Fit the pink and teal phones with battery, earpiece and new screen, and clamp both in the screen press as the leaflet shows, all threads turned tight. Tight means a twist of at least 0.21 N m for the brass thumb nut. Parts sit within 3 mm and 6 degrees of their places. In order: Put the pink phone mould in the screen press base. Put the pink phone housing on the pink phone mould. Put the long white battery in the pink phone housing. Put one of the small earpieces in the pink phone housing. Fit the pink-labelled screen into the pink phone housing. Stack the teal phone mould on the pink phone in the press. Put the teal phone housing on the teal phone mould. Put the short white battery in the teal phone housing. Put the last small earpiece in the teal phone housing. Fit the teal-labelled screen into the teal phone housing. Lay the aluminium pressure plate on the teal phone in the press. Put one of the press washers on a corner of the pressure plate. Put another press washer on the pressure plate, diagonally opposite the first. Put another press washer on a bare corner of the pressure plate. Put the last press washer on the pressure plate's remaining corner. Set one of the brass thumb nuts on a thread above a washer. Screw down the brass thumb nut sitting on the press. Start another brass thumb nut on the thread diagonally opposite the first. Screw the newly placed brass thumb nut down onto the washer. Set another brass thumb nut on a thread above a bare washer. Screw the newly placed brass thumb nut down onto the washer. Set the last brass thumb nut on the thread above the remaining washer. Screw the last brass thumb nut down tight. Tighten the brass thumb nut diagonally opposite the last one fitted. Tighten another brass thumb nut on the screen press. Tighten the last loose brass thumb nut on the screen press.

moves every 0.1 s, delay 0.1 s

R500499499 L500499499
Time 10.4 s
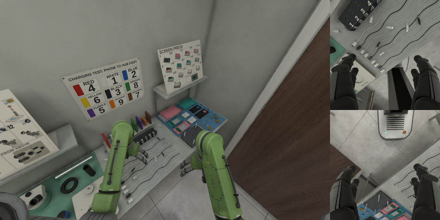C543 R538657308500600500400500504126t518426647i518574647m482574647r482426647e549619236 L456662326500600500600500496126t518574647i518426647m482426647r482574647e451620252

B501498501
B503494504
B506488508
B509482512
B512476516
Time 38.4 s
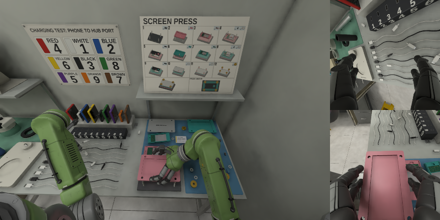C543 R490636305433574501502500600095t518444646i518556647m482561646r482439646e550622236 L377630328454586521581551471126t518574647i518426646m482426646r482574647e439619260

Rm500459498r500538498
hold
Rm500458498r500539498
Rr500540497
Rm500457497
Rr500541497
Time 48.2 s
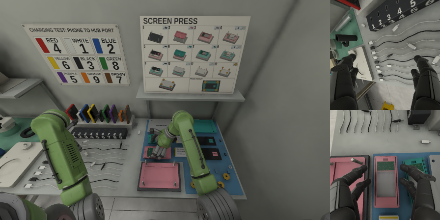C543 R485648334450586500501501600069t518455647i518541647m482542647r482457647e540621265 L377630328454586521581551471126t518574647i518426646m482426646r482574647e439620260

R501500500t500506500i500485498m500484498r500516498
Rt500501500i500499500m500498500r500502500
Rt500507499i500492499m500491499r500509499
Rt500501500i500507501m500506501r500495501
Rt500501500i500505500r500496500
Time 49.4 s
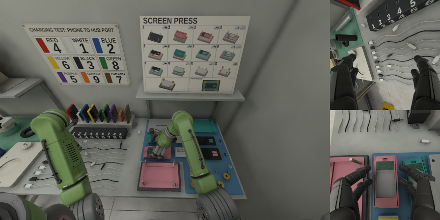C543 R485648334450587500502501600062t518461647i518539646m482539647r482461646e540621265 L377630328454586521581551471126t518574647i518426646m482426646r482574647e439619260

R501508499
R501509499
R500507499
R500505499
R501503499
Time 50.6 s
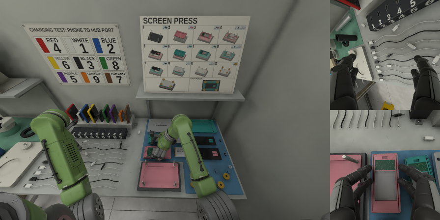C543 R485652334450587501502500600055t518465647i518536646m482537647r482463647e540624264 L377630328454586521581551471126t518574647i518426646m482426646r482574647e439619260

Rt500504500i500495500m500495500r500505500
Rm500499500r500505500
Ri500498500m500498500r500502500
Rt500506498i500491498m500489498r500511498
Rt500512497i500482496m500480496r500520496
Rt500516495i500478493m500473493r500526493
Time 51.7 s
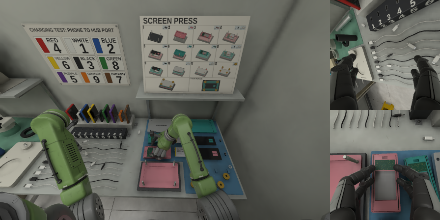C543 R485652334450587501502500600044t518470647i518530647m482536647r482464647e540623264 L377630328454586521581551471126t518574647i518426646m482426646r482574647e439619260

R500491498m500490499r500509499
R499479495500500499500m500489499r500510499
R498467490500500497500m500489498r500511498
R497458480500500496500m500488498r500512498
R497456468500500496500m500487497r500513497e498480488
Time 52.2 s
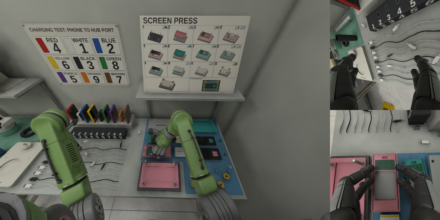C543 R485642331452588501502500600045t518469647i518531647m482535648r482464648e539617263 L377630328454586521581551471126t518574647i518426646m482426646r482574647e439619260

R500461457m500486497r500514497e502489480
R503472451e508496473
R508494453499499502500m500485497r500515497e514504464
R511513459499499503500m500484496r500516496
R513531472498499503500m500483496r500517496
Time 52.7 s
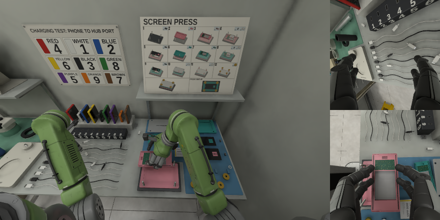C543 R486631309453588502502499600045t518469647i518531647m482535648r482464648e545618248 L377630328454586521581551471126t518574647i518426646m482426646r482574647e439620260

R511539486498499503500r500518496
R507533495499500502500m500482495r500519495
R504520498m500481495r500520495
R502509499e500509499 Le500499500
R501504498m500479494r500521494
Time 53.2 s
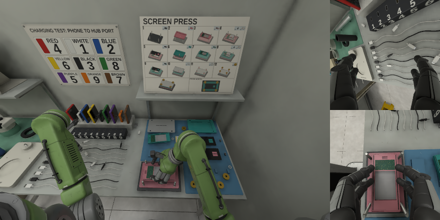C543 R490645304450587501502500600045t518469647i518531647m482536647r482465647e548626240 L377630328454586521581551471126t518574647i518426646m482426646r482574647e439619260

Rm500478494r500522494
hold
Rm500477494r500523494
Rm500476493r500524493
Rm500475493r500525493
Rm500474493
R501500499m500473492r500526492
R501501500498500499500r500527492
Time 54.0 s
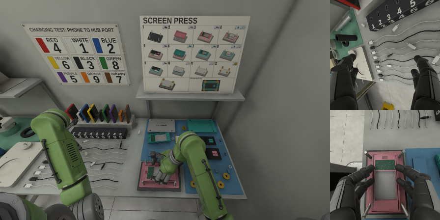C543 R490645304450587501502500600045t518469647i518531647m482536647r482465647e548627241 L377630328454586521581551471126t518574647i518426646m482426646r482574647e439619260

R501503500496500499500m500472491r500528491
R501503500497500499500m500471491r500529491
R501503499498500499500m500470491
Rm500470490r500530490
Rm500469490r500531490
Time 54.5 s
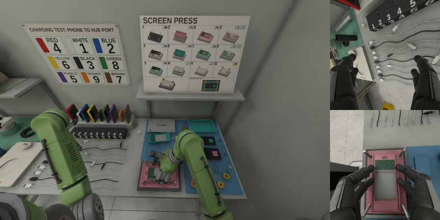C543 R490647304452588497502505600045t518469647i518531647m482535647r482465647e547625242 L377630328454586521581551471126t518574647i518426646m482426646r482574647e439619260

R501500499m500468490
Rm500467489r500532489
Rr500533489
Rm500466488r500534488
Rm500465488
Rr500535488
R501500498501500500500m500464487r500536487
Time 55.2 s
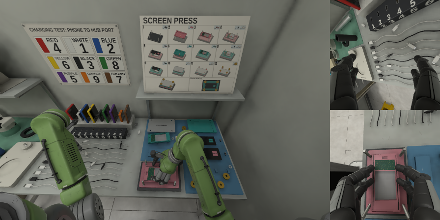C543 R490647304452588497502505600045t518469647i518531647m482535647r482465647e547625242 L377630328454586521581551471126t518574647i518426646m482426646r482574647e439619260

R501501498m500463487
R500503499r500537487
R499502501m500462487
R498501502m500461486r500538486
R499501501502500501500
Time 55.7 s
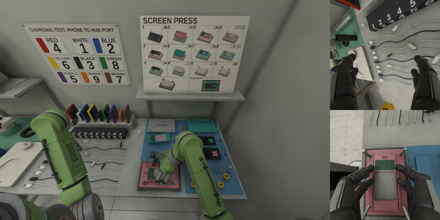C543 R490648304452588497502504600045t518469647i518531647m482535647r482465647e547626242 L377630328454586521581551471126t518574647i518426646m482426646r482574647e439619260

R500502499504500502500m500460486r500539486
R501501498
R501502498502500501500m500460485r500540485
Rm500459485r500540485
R501500498501500500500r500541485
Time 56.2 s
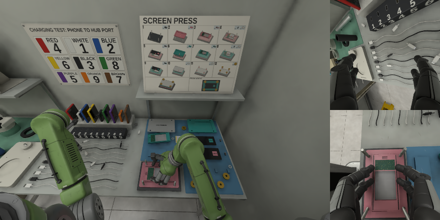C543 R490649304450587501502500600045t518469647i518531647m482535647r482465647e548628240 L377630328454586521581551471126t518574647i518426646m482426646r482574647e439619260

hold
hold
Rm500483497r500517497
Rm500510500r500490500
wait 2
Rr500493500
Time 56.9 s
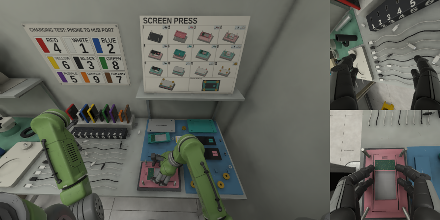C543 R490649304450587501502500600045t518469647i518531647m482542647r482458647e548628240 L377630328454586521581551471126t518574647i518426646m482426646r482574647e439619260

Rm500500499r500499500
Rr500502500
Rm500498500
Rm500499500
Rr500501499
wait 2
R501494501m500495500r500505500
R503488503m500489500r500510500
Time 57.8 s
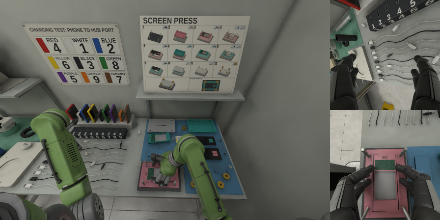C543 R490649304450587501502500600045t518469647i518531647m482543647r482458646e548628240 L377630328454586521581551471126t518574647i518426646m482426646r482574647e439619260

R509480510t500503499i500496499m500496500r500504500
R516474518500500499500t500508498i500488497m500490499r500510499
R524473526500500498500t500499500i500501500m500497500r500503500
R530477531500500498500i500504501m500496500r500504500
R535486534500500498500
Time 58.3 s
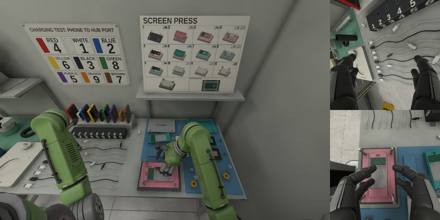C543 R497638313452587501501500600037t518472646i518526646m482532646r482468646e546618249 L377630328454586521581551471126t518574647i518426646m482426646r482574647e439619260

R536496534e502489526 Le500499500
R536508532500500500500m500499500r500501500
R534518530e503501513 Le499503502
R527525524501500502500
R520528518
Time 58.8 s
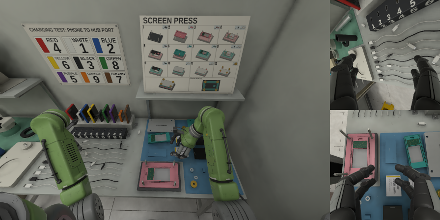C543 R515640330452587500501501600046t518469647i518531647m482531647r482469646e549615260 L377629328454586521581551471126t518574647i518426646m482426646r482574647e439620260

R511522510501501501500
R505514503
R501507500
hold
R500501499500500500500
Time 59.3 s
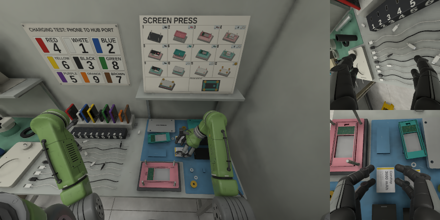C543 R519649335450587501502500600046t518469647i518531647m482531647r482469646e550619261 L377629328454586521581551471126t518574647i518426646m482426646r482574647e439619260

hold
hold
hold
R500502499
R500505499
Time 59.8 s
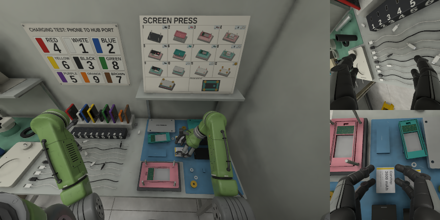C543 R519649335450587500502500600046t518469647i518531647m482531647r482469646e550620261 L377630328454586521581551471126t518574647i518426646m482426646r482574647e439619260

R500507499501500500500
R500509499
R500508499
R500506499
hold
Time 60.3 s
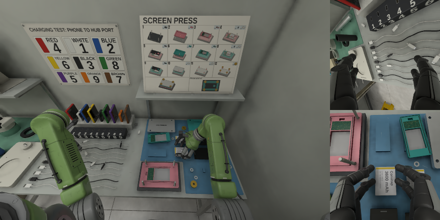C543 R519653335450587501501500600046t518469647i518531647m482531647r482469646e550622260 L377630328454586521581551471126t518574647i518426646m482426646r482574647e439619260

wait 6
R501501499
hold
hold
Rt500503500i500497500m500497500
R500500500t500505500i500495500m500495500
Rt500505500i500495500
Rt500505500i500495500m500495500r500499500
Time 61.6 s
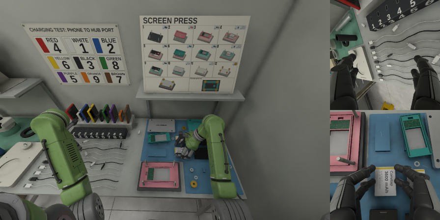C543 R519654335450587501502500600038t518473647i518527647m482529647r482468646e550622261 L377630328454586521581551471126t518574647i518426646m482426646r482574647e439619260

Rt500504500i500496500m500495500
Rm500495500
Ri500498500m500494500
hold
Rt500505499i500494498m500493498r500507499
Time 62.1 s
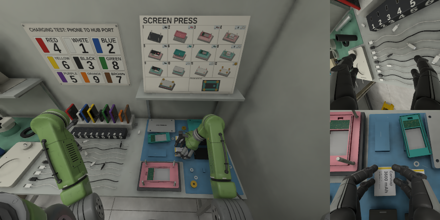C543 R519653335450587501502499600030t518477647i518523647m482527647r482467646e550622261 L377630328454586521581551471126t518574647i518426646m482426646r482574647e439619260

Rt500506498i500491497m500491497r500509498
Rt500506498r500509499
Rt500504498i500494498m500490497r500508498
Rt500503499i500496499m500488497r500509498
Rt500494502i500508503m500495500r500508501
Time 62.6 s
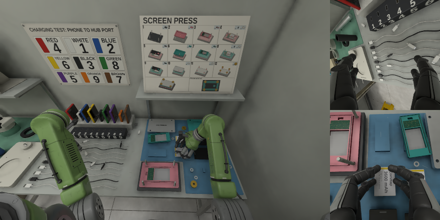C543 R519653335450587501501499600013t518485644i518513643m482527646r482471646e550622261 L377630328454586521581551471126t518574647i518426646m482426646r482574647e439619260

Rr500509501
Rm500494500r500510501
Rm500492500r500511500
R500502499m500491499r500511499
Rm500490498r500512498
R500500499m500489497r500513498
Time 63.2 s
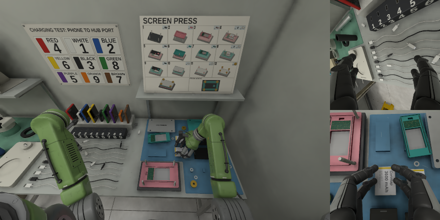C543 R519653335450587501501500600028t518478647i518522647m482528648r482472648e550622261 L377630328454586521581551471126t518574647i518426646m482426646r482574647e439620261

R499497499m500488497r500514497
R496487496m500487496r500515497
R491475492m500486496r500515496
R482467485500500499500m500485495r500516495
R473463479m500484495r500517495
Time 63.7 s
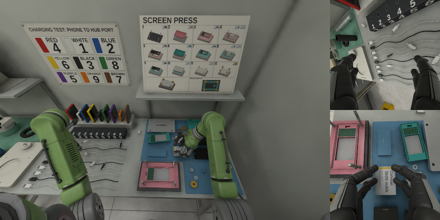C543 R515644331451587501502500600028t518478647i518522647m482528648r482473649e548617259 L377629328454586521581551471126t518574647i518426646m482426646r482574647e439619260

R467466472m500483494r500518494
R464474467m500482494
R465489462500499500500m500481494r500519493
R468504459m500480493r500520493
R476518461m500479493r500521492
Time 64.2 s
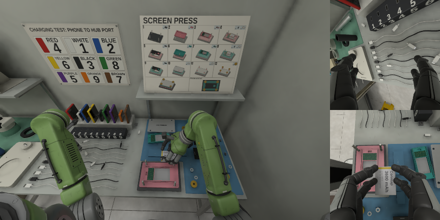C543 R497635314452588502501499600028t518478647i518522647m482528648r482473648e547616248 L377630328454586521581551471126t518574647i518426646m482426646r482574647e439619260

R484526466m500478492
R491524477499500502500m500477492r500522491
R496517489m500476491r500523491
R499509496m500475491r500524491
R500505498m500474491r500525491
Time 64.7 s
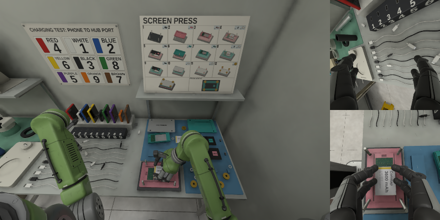C543 R492645304451587501502500600028t518478647i518522647m482528648r482472648e549623239 L377630328454586521581551471126t518574647i518426646m482426646r482574647e439619261

Rm500473490r500526490
Rm500472490r500527490
Rm500472489r500528489
Rm500471489
Rm500470488r500529488
Rm500469488r500530488
Rm500468487r500531487
R501500499499500499500m500467487r500532487
R501500498498500497500m500466486r500533486
R501501498497500495500m500466485e496497508
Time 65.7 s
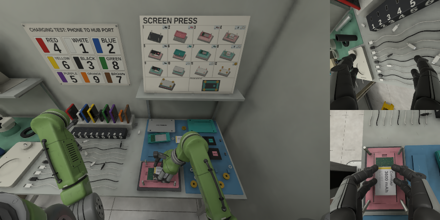C543 R493646304452587500501501600028t518478647i518522647m482528648r482472648e549622239 L377630328454586521581551471126t518574647i518426646m482426646r482574647e439619261

R500502499496500495500m500465485r500534485
R500502499497500497500m500464484r500535484
R500502499498500498500m500463484r500536484
R501502499m500462483r500536483
R501501499r500537483
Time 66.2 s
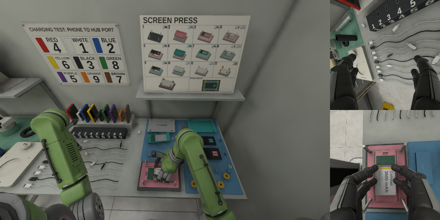C543 R493647304457590495502506600028t518478647i518522647m482528648r482472648e547621242 L377629328454586521581551471126t518574647i518426646m482426646r482574647e439619261

Rm500461482r500538483
Rm500460482
Rr500539482
Rm500459481
Rr500540481
R500499499500499500500
hold
R500501499
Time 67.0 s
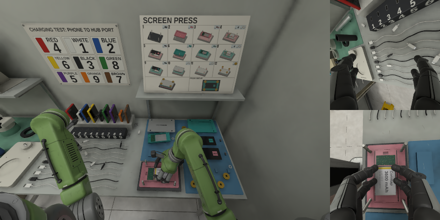C543 R493647304457590495501506600028t518478647i518522647m482528648r482472648e547621242 L377629328454586521581551471126t518574647i518426646m482426646r482574647e439619261

R501503499
R500502500
R498501502
R498501501502500501500
R500502499505500502500
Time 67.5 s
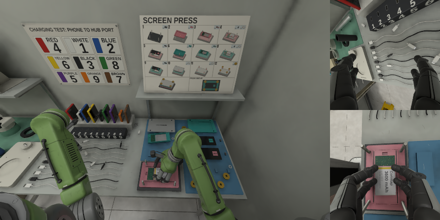C543 R492648305457590496501505600028t518478647i518522647m482527648r482472648e547622242 L377629328454586521581551471126t518574647i518426646m482426646r482574647e439619261

R501501497505500503500r500541481e504512492 Le500499500
R502501497503500503500
hold
hold
hold
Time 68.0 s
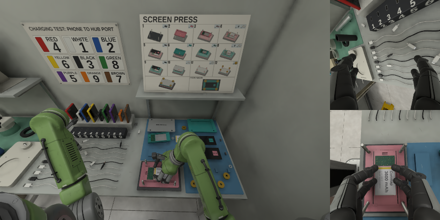C543 R492648304454589500501500600028t518478647i518522647m482528648r482472648e548624240 L377629328454586521581551471126t518574647i518426646m482426646r482574647e439618261

Rm500492498r500508498
R501501499501500500500m500507500r500493500
hold
Rm500508500r500492500
Rm500507501r500491501
Rm500506501r500492501
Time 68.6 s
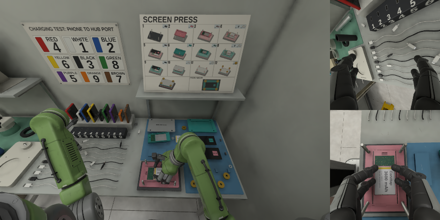C543 R492648304454589501501500600028t518478647i518522647m482531647r482467647e549625240 L377629328454586521581551471126t518574647i518426646m482426646r482574647e439619261

Rm500505501r500496501
R500501499m500504501r500498501
Rm500502501r500500501
Rm500501501r500502501
Rm500500501r500504501
hold
R501500499t500503500i500497500m500494499r500506499
R502495501t500505500i500495500m500489498r500511498
R503488504500500500500t500505500i500495500m500485498r500515498
R509477511t500504500i500495500m500493499r500507499
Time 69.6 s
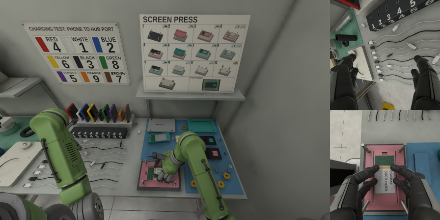C543 R493646305454589500501500600020t518482647i518518647m482523647r482478647e548623240 L377629328454586521581551471126t518574647i518426646m482426646r482574647e439618261

R518471519i500497500m500495500r500505500e495484519
R528473527t500502499i500497499m500498499r500502499e495487525
R535481532t500507497i500490496m500489496r500511496e499488527
R542492533t500501500i500499500m500499500r500501500
R546500532t500504499i500493498m500494498r500506498
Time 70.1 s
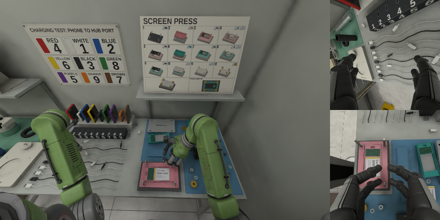C543 R508637319454589500501500600006t518488645i518510645m482513644r482488644e547617252 L377630328454586521581551471126t518574647i518426646m482426646r482574647e439619260

R548507528500501500500t500496502i500505502m500503502r500497502
R549511525t500497501
R551514521
R552515518m500501501
R553515514501500498500
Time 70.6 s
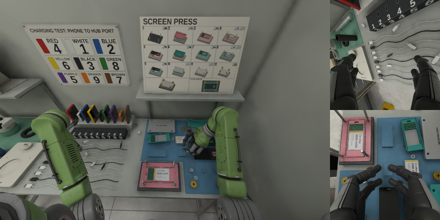C543 R534642332453588500501501600014t518485646i518515646m482516646r482485646e553614261 L377630328454586521581551471126t518574647i518426646m482426646r482574647e439619260

R554514510
R555512505501500497500
R556509501500501497500
R555505497500501496500
R554502494500500496500
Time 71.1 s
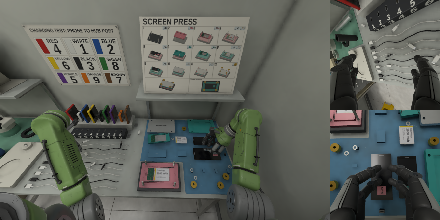C543 R562648335456590500502500600015t518484646i518515647m482516647r482485646e561610266 L377630328454586521581551471126t518574647i518426646m482426646r482574647e439619260

R548502491500500495500
R539503490
R523505493500500497500
R510506496
R502505498
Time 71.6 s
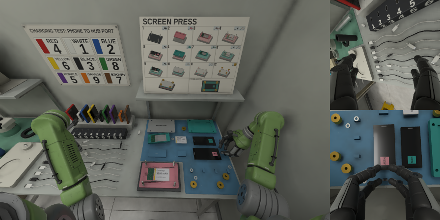C543 R579650332460592500502500600015t518484646i518515647m482516647r482485646e566607267 L377630328454586521581551471126t518574647i518426646m482426646r482574647e439619260

R500502499
hold
hold
R500500499
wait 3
R500501499
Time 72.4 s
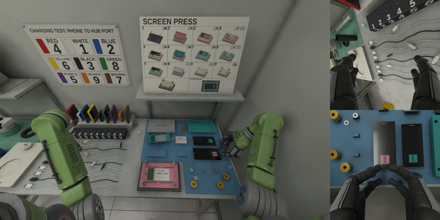C543 R580651332461592500502501600015t518484646i518515647m482516647r482485646e566608267 L377630328454586521581551471126t518574647i518426646m482426646r482574647e439619260

R500504499501500500500
R500507499
R500508499
R500507499
R500505499
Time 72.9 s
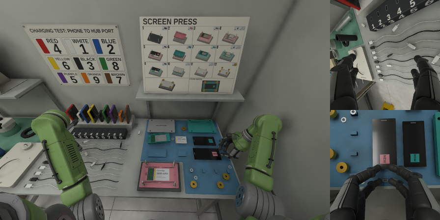C543 R580654332461592501502500600015t518484646i518515647m482516647r482485646e566611266 L377630328454586521581551471126t518574647i518426646m482426646r482574647e439619260

hold
R500500499
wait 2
Rt500505500i500495500m500495500r500504500
hold
Rt500505500i500495500m500495500r500504500
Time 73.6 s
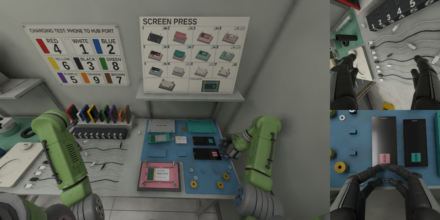C543 R580655332461592501502500600008t518488646i518512647m482513647r482487646e566612266 L377630328454586521581551471126t518574647i518426646m482426646r482574647e439619260

Rt500505500i500495500m500494500r500505500
R500500499t500505500i500495500m500499499r500499500
Rt500505500i500495500m500500499r500499500
Rt500501500i500498499m500495498r500504499
Rt500503498i500494497m500489497r500510497
Rt500504497i500492496m500488496r500511496
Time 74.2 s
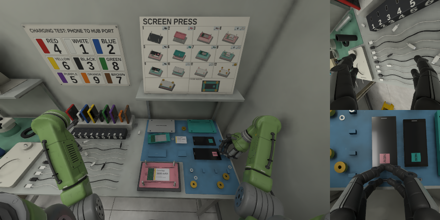C543 R580655332461592501502500600000t518493647i518507647m482511647r482488647e566612266 L377630328454586521581551471126t518574647i518426646m482426646r482574647e439619260

Rt500505497i500492496m500489496r500511496
Rt500502499i500496498m500494498r500506498
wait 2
R499498499
R497494499
R489489502t500502499i500497499
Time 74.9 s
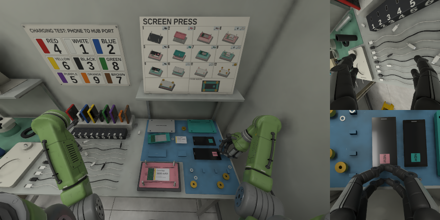C543 R579654332461592501502500600000t518493646i518506646m482509647r482490647e566611266 L377630328454586521581551471126t518574647i518426646m482426646r482574647e439619260

R477487504500500501500
R462487505
R450488505500500502500e483501495
R444486502e483503494
R443485498500500503500e483505491
